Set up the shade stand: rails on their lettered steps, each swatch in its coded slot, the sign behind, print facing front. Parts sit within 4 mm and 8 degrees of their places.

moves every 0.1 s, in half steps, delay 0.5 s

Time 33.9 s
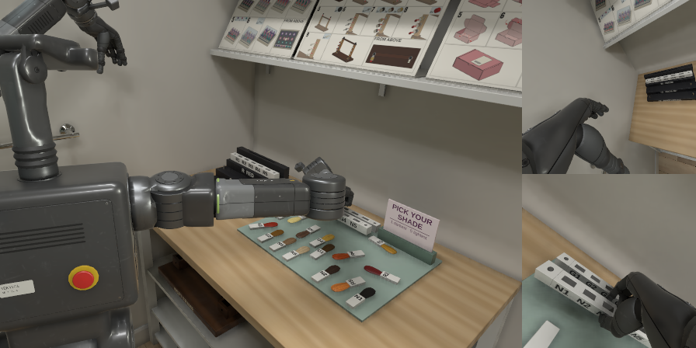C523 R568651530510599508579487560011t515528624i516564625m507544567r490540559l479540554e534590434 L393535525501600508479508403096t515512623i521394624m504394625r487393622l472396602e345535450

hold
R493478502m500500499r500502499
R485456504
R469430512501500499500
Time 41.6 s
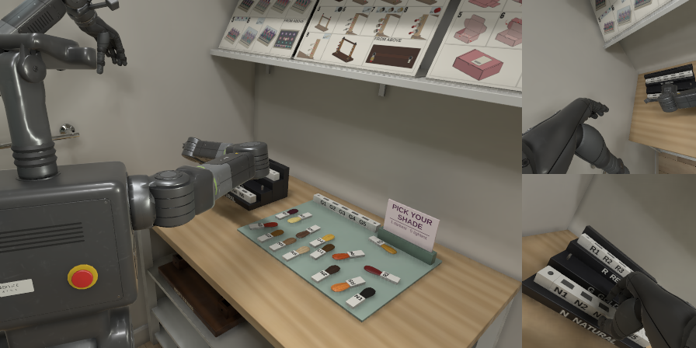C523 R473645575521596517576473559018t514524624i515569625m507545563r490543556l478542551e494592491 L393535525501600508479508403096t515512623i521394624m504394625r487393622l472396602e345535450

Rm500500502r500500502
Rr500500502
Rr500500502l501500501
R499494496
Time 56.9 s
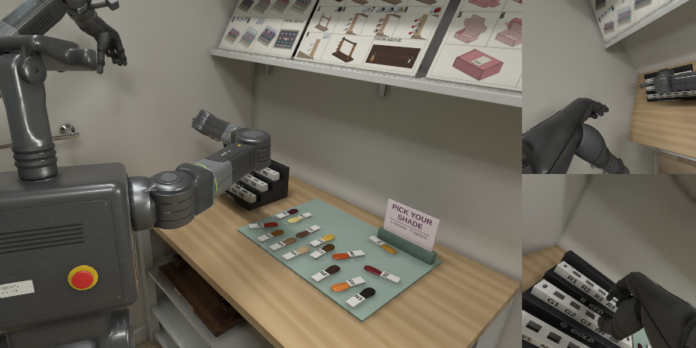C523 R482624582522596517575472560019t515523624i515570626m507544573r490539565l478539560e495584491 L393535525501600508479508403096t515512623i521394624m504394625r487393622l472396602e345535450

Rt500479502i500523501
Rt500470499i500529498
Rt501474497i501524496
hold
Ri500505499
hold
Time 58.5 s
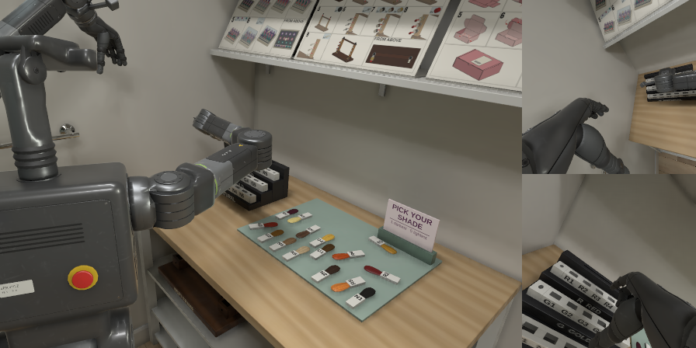C523 R484623581522596517576472559062t516493624i515596626m507544574r490540566l478539560e497584490 L393536525501600508479508403096t515512623i521394624m504394625r487393622l472396602e345535450

R573522393502542507500t501512495i501492499
R572522389503546508500t500503498i500500499m500500499r500500499
R569522386504546507500t500501499i500498500m499500500r500501500
R569522386504548507500t500501499i500498500
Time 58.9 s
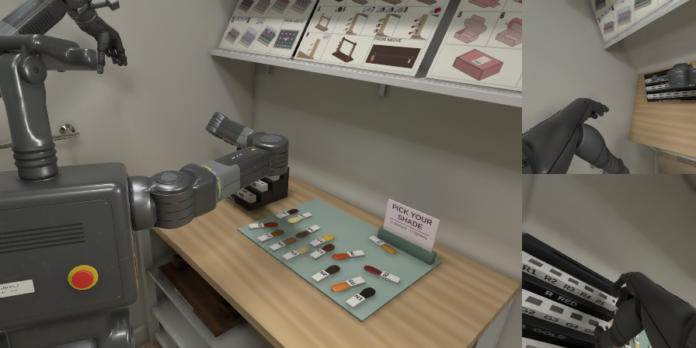C523 R500625568521597514586475545038t516509618i515581614m507544574r490540566l478539560e509585481 L394535525501600508479508403096t515512623i521394624m504394625r487393622l472396602e345535450

R568520384504550507500t501503500
R565520385504550507500t501504500
R563520383506550506500t500502499i500497499m501500500r500499500
R563522383507550504500t500501500i500499500
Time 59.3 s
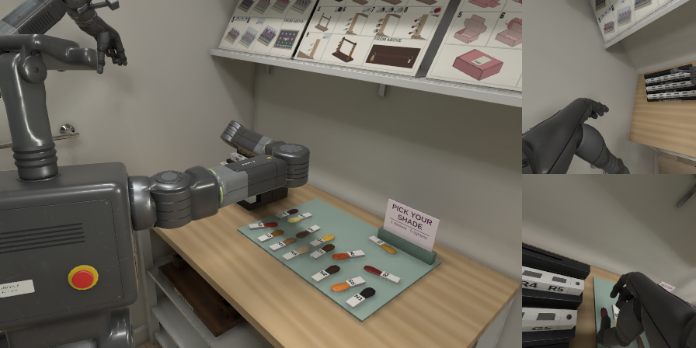C523 R515630547519598511596479518021t516522607i517571608m507544574r490540566l478539560e520587468 L393535525501600508479508403096t515512623i521394624m504394625r487393622l472396602e345535450

R562522382507550504500i500498500e527502412
R559522382507550504500i500501500e520508411
R556522382507548504500i500501500e514504408
R555522380509546503500e509486408
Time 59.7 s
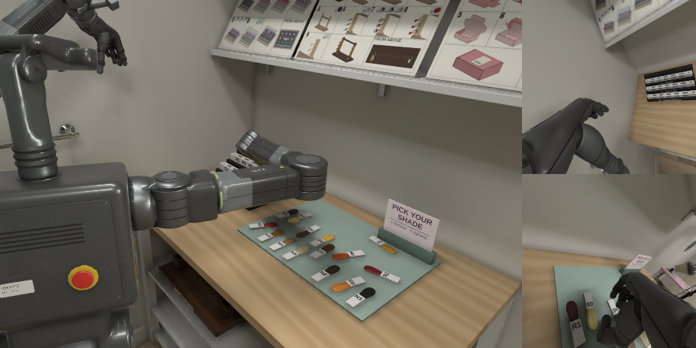C523 R529635525517598508598484485018t517523606i517569608m506544574r490541566l478539560e529588453 L393535525501600508479508403096t515512623i521394624m504394625r487393622l472396602e345535450

R553522379507546501500e503462411
R551520376507544501500e496452415
R544518378506542500500
R539518376507538498500
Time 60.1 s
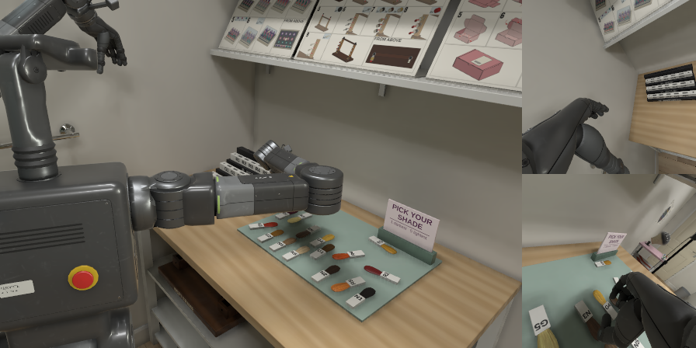C523 R542640501517598508587489452016t517524606i517568608m507544574r490540566l478539560e534589435 L393535525501600508479508403096t515512623i521394624m504394625r487393622l472396602e345535450

R528520379506534500500
R518520387506530500500
R510522404504524499500e481498431
R506524428503518500500e484504448
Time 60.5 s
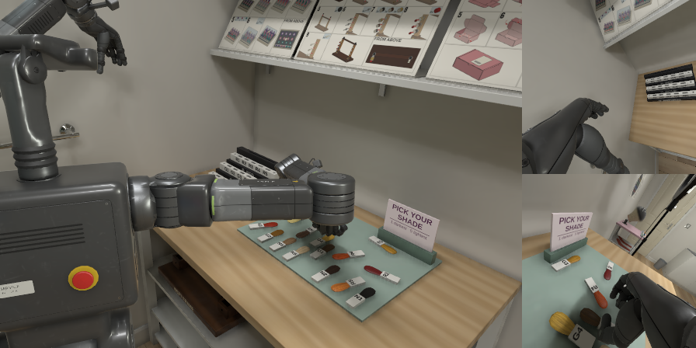C523 R553645478518598508568493427017t517524606i517569608m507544574r490540566l478539560e535583417 L393535525501600508479508403096t515512623i521394624m504394625r487393622l472396602e345536450

R502526458500510500500
R500524483500506500500
R499514499
hold
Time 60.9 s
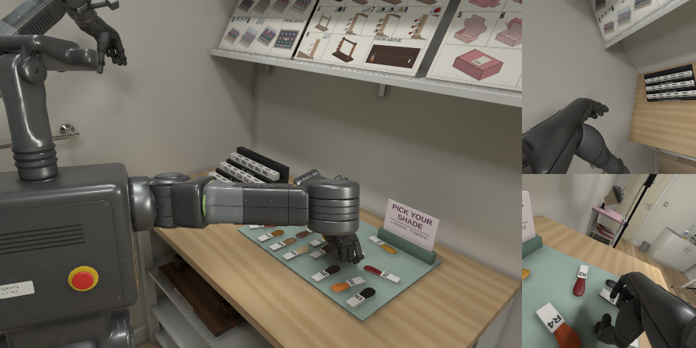C523 R560649454520598508548497413017t517524606i517569608m507544574r490540566l478539560e532579399 L394535525501600508479508403096t515512623i521394624m504394625r487393622l472396602e345536450

hold
R497498500
hold
R500504503
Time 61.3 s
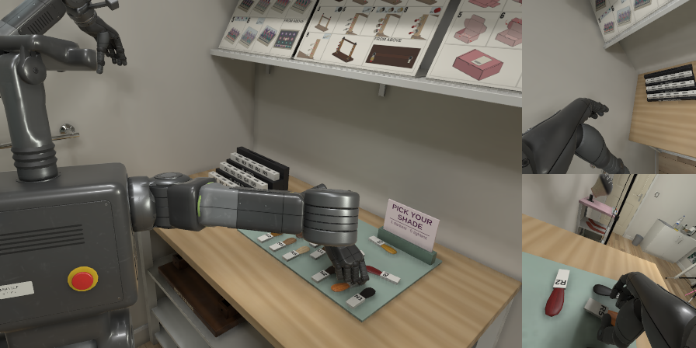C523 R561654443521597507541498409017t517524606i517569608m507544574r490540566l478539560e529579392 L394535525501600508479508403096t515512623i521394624m504394625r487393622l472396602e345536450

R503512506499498499500
R503518506
R499520504
R497516503t500501500i500499500
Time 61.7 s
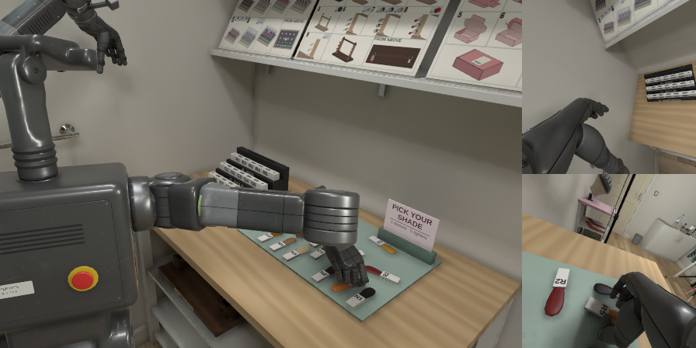C523 R561655443521597507540498408017t517524606i517569608m507544574r490540566l478539560e530580393 L394535525501600508479508403096t515512623i521394624m504394625r487393622l472396602e345535450

R494508506t500503499i500497499m500500499r500500499l500500499
R494502509t501502500i500498500m499500500r500501500l501500500
R494502509i500499500
R496502507t501504499i501497499m500500498r500500498l500500499
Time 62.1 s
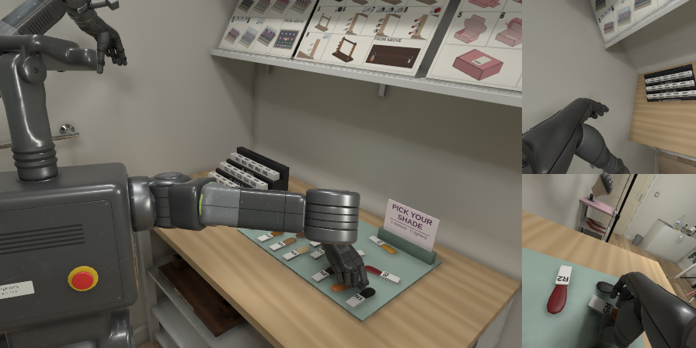C523 R562658444522597507541497409017t517524606i517569608m507544574r490540566l478539560e530580394 L394535525501600508479508403096t515512623i521394624m504394625r487393622l472396602e345535450

R497500503t500499500i500499500m500500501r499500500l500499500
Rt500502499i500497499m500500499r500500499l500500499
Rt500499500i500500501m500500501r500500501l500500501
Rt500503499i500497499m500500499r500500499l500500499
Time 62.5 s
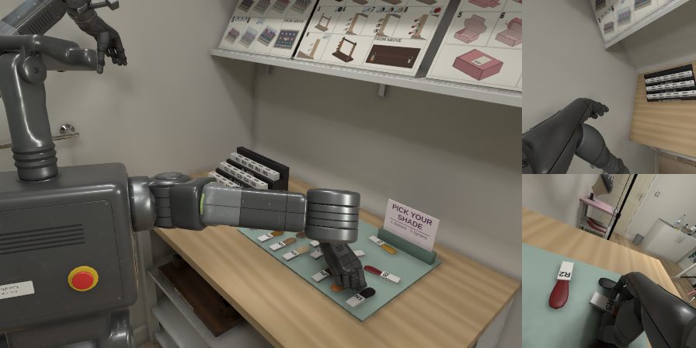C523 R561661445522597507541497409014t517526606i517567607m506543574r490540566l479539559e531581396 L394535525501600508479508403096t515512623i521394624m504394625r487393622l472396602e345535450

Rt500505499i501495499m500500497r500500497l500500497
Rt500506499i501494498l501500497
Rt501507498i501494498m500500497r500500497l501501497
R497494500m500500497r500500497l501501498
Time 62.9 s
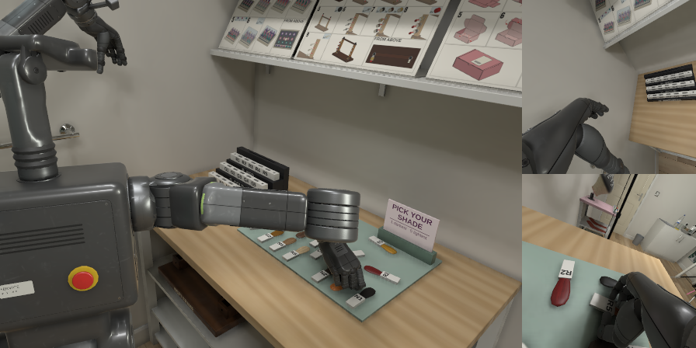C523 R561661446522597507541497409011t517528606i518565607m506543573r490540565l479539559e531581397 L394535525501600508479508403096t515512623i521394624m504394625r487393622l472396602e345535450

R497488500i501493498m500500497l500501498
R497480500i501493497m500500497r500500497l500500498
R497474500m500500497l500500498
R499474501
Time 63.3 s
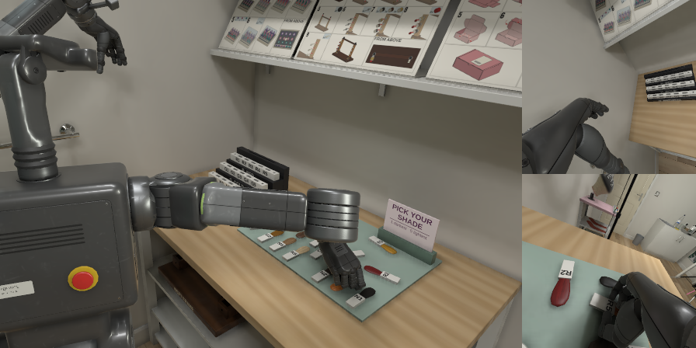C523 R561661446522597507541497409010t517529606i518564607m506543570r490540562l479539556e531581397 L393535525501600508479508403096t515512623i521394624m504394625r487393622l472396602e345535450

R499476501t500507497m500501497r500501498l500501498
R497484500
hold
Rm500501499r499501499l500501499
